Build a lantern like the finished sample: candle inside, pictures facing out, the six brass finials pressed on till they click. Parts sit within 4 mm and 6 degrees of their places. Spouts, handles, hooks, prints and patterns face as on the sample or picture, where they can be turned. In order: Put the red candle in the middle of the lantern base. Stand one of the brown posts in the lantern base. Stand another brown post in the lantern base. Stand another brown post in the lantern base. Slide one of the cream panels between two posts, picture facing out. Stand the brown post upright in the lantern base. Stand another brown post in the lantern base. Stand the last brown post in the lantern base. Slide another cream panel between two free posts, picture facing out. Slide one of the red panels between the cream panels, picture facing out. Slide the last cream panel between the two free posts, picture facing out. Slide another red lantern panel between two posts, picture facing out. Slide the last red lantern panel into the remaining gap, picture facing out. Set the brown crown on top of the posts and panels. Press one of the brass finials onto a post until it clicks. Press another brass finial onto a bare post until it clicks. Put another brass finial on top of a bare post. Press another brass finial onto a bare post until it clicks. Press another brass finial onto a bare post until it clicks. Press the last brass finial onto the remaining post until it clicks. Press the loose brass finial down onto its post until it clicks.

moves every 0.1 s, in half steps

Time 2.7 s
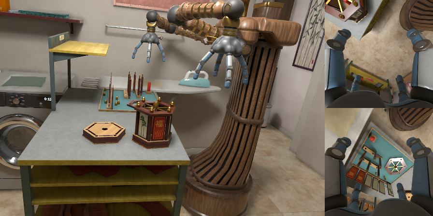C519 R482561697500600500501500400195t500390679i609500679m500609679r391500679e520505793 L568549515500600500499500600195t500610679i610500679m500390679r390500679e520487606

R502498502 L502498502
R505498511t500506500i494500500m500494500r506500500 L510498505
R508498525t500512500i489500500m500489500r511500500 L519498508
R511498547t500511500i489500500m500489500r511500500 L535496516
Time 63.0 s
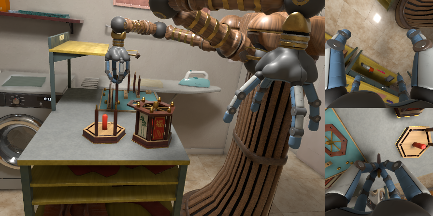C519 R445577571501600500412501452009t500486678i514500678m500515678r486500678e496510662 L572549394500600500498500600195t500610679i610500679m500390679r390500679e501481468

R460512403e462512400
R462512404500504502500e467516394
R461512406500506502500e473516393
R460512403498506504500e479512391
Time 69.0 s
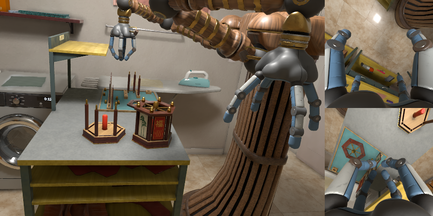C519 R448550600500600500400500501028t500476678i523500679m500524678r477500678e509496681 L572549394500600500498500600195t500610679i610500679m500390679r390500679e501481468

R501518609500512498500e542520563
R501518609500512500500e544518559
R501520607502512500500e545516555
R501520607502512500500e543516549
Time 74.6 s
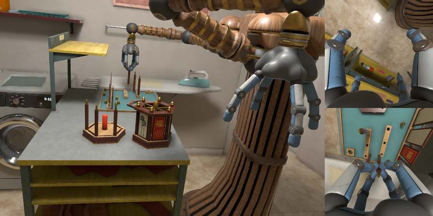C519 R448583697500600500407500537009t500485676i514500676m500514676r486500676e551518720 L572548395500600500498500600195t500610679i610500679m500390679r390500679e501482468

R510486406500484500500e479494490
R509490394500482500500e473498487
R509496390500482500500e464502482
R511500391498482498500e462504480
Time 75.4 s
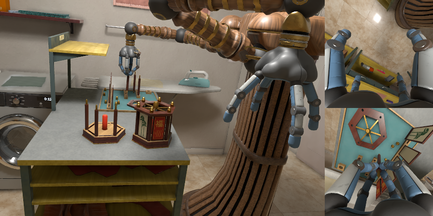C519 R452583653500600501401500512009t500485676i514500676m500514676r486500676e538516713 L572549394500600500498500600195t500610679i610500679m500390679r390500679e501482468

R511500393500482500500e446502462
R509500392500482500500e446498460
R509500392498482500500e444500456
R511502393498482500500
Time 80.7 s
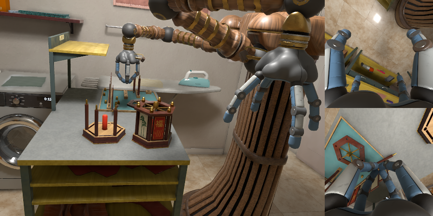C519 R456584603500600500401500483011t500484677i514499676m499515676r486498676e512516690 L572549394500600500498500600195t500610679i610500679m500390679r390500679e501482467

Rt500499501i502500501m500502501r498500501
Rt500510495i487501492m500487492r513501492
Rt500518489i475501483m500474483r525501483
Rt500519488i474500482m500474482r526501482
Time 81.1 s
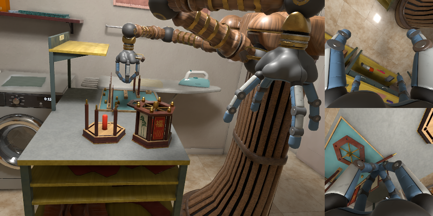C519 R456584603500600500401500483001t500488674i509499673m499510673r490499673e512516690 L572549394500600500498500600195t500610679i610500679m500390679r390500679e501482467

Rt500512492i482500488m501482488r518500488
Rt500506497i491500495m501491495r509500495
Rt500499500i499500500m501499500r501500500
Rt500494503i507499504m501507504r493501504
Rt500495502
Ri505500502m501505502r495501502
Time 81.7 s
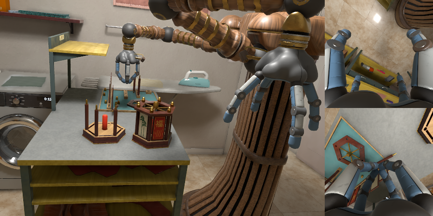C519 R456584603500600500401500483011t500483677i514499676m500515676r485499676e512516690 L572549394500600500498500600195t500610679i610500679m500390679r390500679e501482467

Rt500508495i489500493m501489493r511500493
Rt500517490i476501484m500476484r524500484
Rt500519488i473501481m500473481r527500481
Rt500513492i481500487m500482487r518500487
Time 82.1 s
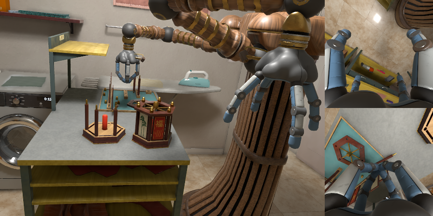C519 R456584603500600500401500483002t500488674i509499673m501510673r491499673e512516690 L572549394500600500498500600195t500610679i610500679m500390679r390500679e501482467

Rt500506496i490500493m499490494r509500494
Rt500500499i498500499m499499500r501500500
Rt500494503i507500504m499507504r492499504
hold
hold
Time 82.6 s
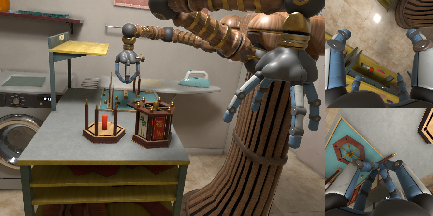C519 R456584603500600500401500483013t500483677i515499676m500515676r484498676e512516690 L572549394500600500498500600195t500610679i610500679m500390679r390500679e501482467

Rt500508496i489500494m500489494r511500494
Rt500517489i476501483m500476484r524501484
Rt500520488i473501481m500473481r527501481
Rt500513492i482501487m500482487r519501487
Rt500506496i490501494m499490494r510501494
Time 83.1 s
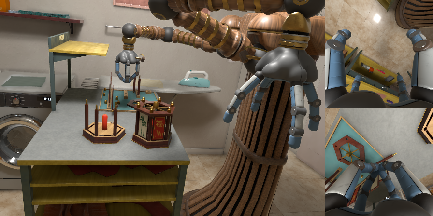C519 R456584603500600500401500483001t500489674i509499673m500509673r490499673e512516690 L572549394500600500498500600195t500610679i610500679m500390679r390500679e501482467

Rt500499500i499501499m499499499r501501500
Rt500494503i507501504m499507504r493501504
Rm500507503
hold
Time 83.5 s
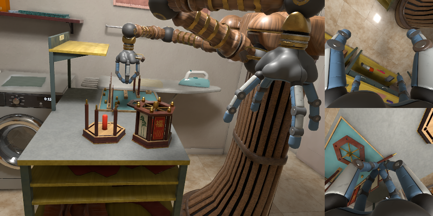C519 R456584603500600500401500483013t500483677i515500676m499516676r485500676e512516690 L572549394500600500498500600195t500610679i610500679m500390679r390500679e501482467

R500498502500496502500t500497501i504500501m500504501r496500501
R496500504500490504500t500494501i507500502m500507502r493500502
R487500507499484506500t500491501i510500502m500509502r490500502
R481500510499476508500t500493501m500508502
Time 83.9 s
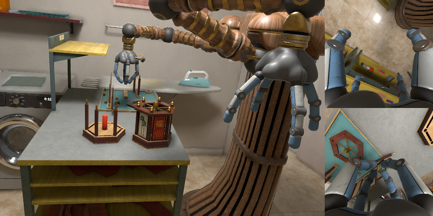C519 R453584603497600500404497474028t500476678i523500678m499523678r477500678e513517691 L572549394500600500498500600195t500610679i610500679m500390679r390500679e501482467

R477500512499470510500
R475502513501468512500
R475502513501468512500e505504507
R475502513501468512500t500501500m501499500r501500500e507502509
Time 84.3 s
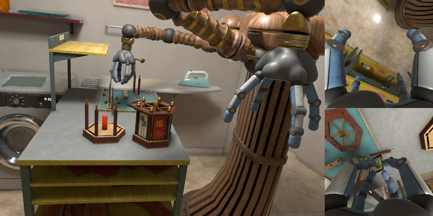C519 R447584606489599498414489451033t500474679i526500679m499526679r474500679e514518693 L572549394500600500498500600195t500610679i610500679m500390679r390500679e501482467

R475502512503468514500e507502509
R475502512503468514500
R473502513505468515500
R473500513505468513500
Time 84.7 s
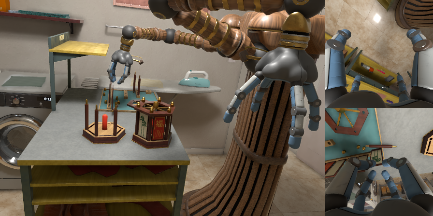C519 R440585609479598497430483430031t500475679i526500679m500526679r475500679e516519695 L572549394500600500498500600195t500610679i610500679m500390679r390500679e501481467

R477502512505472513500
R481504510505476513500
R487510507503482508500
R493514505502490504500
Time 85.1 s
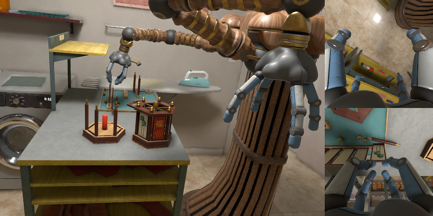C519 R435587610473596496444481419031t500475679i526500679m500525679r475500679e518520696 L572549394500600500498500600195t500610679i610500679m500390679r390500679e501481467

R498510502
R502502500
hold
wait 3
R502498502
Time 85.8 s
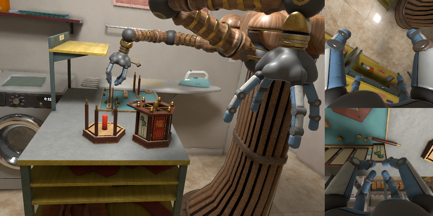C519 R435588610473596496445481419031t500475679i526500679m500525679r475500679e518521697 L572549394500600500498500600195t500610679i610500679m500390679r390500679e501481467

R502498504
Re498496498 Le499504506
R504500500
hold
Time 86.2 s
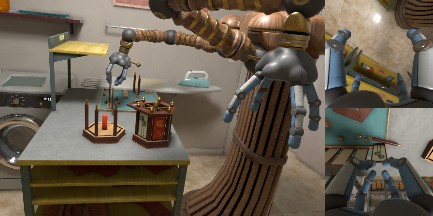C519 R435588611473596496445481419031t500475679i526500679m500525679r475500679e518520697 L572549394500600500498500600195t500610679i610500679m500390679r390500679e501481467

hold
R502512500
R502528498500498500500
R504536498500498498500
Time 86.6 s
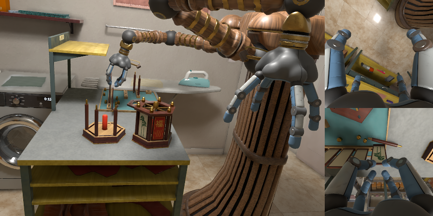C519 R435591610473596496445481418031t500475679i526500679m500525679r475500679e518522697 L572549394500600500498500600195t500610679i610500679m500390679r390500679e501481467

R508536501500500496500
R512524503501500492500
R516510504501500486500e487496487
R516504504504500484500
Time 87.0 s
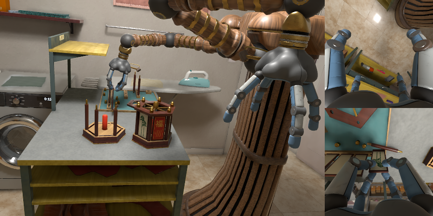C519 R438597611480598496444485418031t500475679i526500679m500525679r475500679e517525695 L572549394500600500498500600195t500610679i610500679m500390679r390500679e501481467

R514500503503500486500
R510500501501500492500
hold
hold
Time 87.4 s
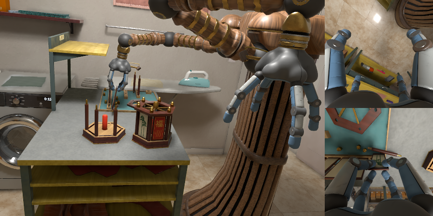C519 R440598611486599498444490418031t500475679i526500679m500525679r475500679e515524694 L572549394500600500498500600195t500610679i610500679m500390679r390500679e501481467

hold
Rt500505500i494500500m500494500r505500500
Rt500510500i489500500m500489500r511500500
Rt500511500i487500500m500488500r512500500
Rt500502499i495500498m500495498r505500498
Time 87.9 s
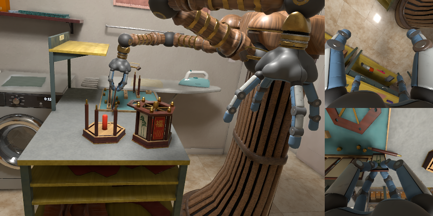C519 R440598611486599498444490418018t500481679i520500680m500519679r480500679e515524694 L572549394500600500498500600195t500610679i610500679m500390679r390500679e501481467

Rt500507497i489500494m500489494r511500494
Rt500512493i483500489m500482489r517500489
Rt500515492i480501488m501480488r519500489
Ri483503489r518498489
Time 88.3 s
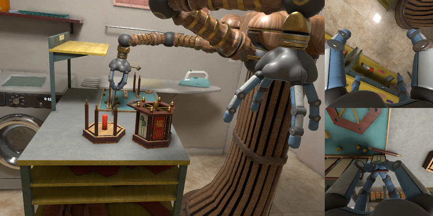C519 R440598611486599498444490418007t500486677i513498677m499513677r487502677e515524694 L572549394500600500498500600195t500610679i610500679m500390679r390500679e501481467

Ri484504491r517497490
Ri485504491r517496490
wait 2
R502484500t500518488i475505483m503474482r526495482
R502470500t500523484i470505477m503468476r532495476
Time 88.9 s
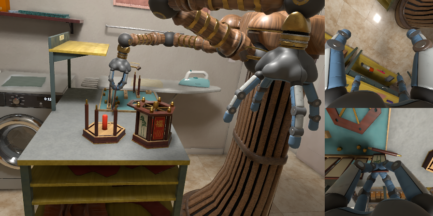C519 R439596611486599498444490418006t500487677i512498677m499513677r487502677e515523694 L572549394500600500498500600195t500610679i610500679m500390679r390500679e501481467

R504458500t500523483i469505476m503468475r532495475
R506450497500504500500i470505477
R516440485498512500500r532494476e493468491
R525430470496522498500i470506478e489458485 Le497510506
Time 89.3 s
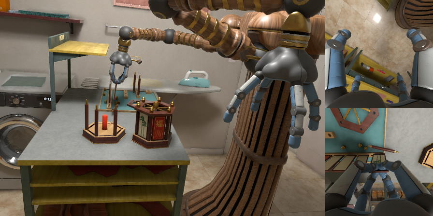C519 R441586610486599497440489421005t500487676i512498676m499512676r488502676e515518694 L572549394500600500498500600195t500610679i610500679m500390679r390500679e501481467

R531426457496530498500e482460476
R532428443496532498500e477462468
R527436434496534498500i470507478m504468476r532492476e470460457
R523446430496536498500e467466450
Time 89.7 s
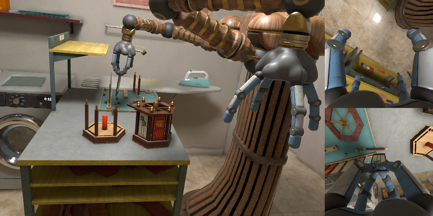C519 R447570598487599498422488438005t500487676i512498676m499512676r488502676e511508688 L573549394500600500498500600195t500610679i610500679m500390679r390500679e501482467

R518450423496536496500e462470442
R512458419494534495500e459478433
R509466412494534495500e459478427
R505472408496534496500t499523484i471508478r532491476e458480419
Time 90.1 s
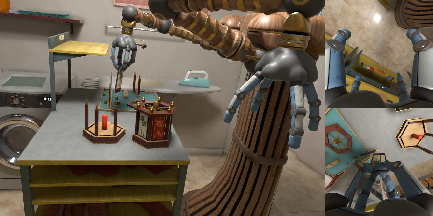C519 R450561579489599498408490462005t500487676i512498676m499512676r488502676e503501674 L572549394500600500498500600195t500610679i610500679m500390679r390500679e501482467

R502474404496534496500e459482411
R500480401496536496500e461488408
R498484401498536498500e466488404
R496484399498534498500t499523484i471509478m505468476r532490476e470490400
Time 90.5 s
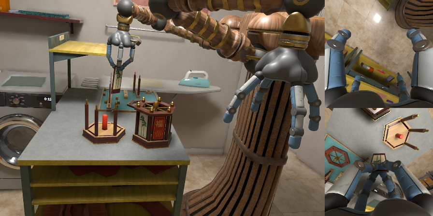C519 R450557559492600499401492486005t500487676i512498676m499512676r488502676e495497653 L572549394500600500498500600195t500610679i610500679m500390679r390500679e501482467

R496484399496534496500e474494399
R496484401496534496500e478496397
R496484401498534498500t499523483i471510478r532489475e485494394
R498484399498534498500e491496393
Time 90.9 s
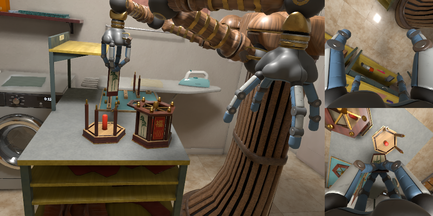C519 R448553533497600500401497516005t500487676i512498676m499512676r488501676e490495630 L572549394500600500498500600195t500610679i610500679m500390679r390500679e501482468

R498484399498534498500e495498387
R498484403498534498500t499523483i471511478r532488475e501500390
R497486413500530498500e509500396
R499490430500524500500
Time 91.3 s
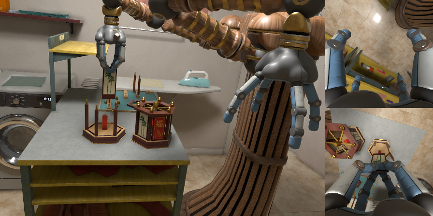C519 R448551513500600501408499539005t500487676i512498676m499512676r488501676e491494605 L572549394500600500498500600195t500610679i610500679m500390679r390500679e501481468

R500500456498516502500
R500510482498508502500t499523483i471512478m506468476r532487475
R500508498t499523483
Rt499523483r532486475
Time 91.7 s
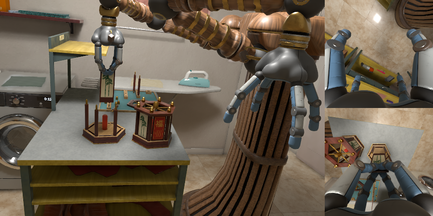C519 R447551504500600501413500548005t500487676i512498676m499512676r488501676e492495598 L572549394500600500498500600195t500610679i610500679m500390679r390500679e501481468

Rt499523483
Rt499524483i471513478
R504500500500500500500t499524483m507468476
R504508500502502500500t499524483r532485475
